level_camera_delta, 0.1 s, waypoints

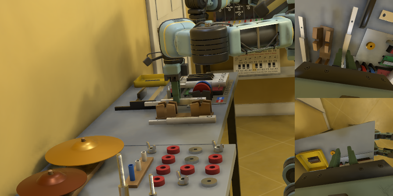R 178 364 2007, -1 100 0, 97 1 -24, 23. L 49 430 1556, -1 100 0, 24 0 97, 13. Base. Camera 468, -3 26 97, 99 11 0

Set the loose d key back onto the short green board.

R500500499499501500500 L502474503500500500487 B500500500
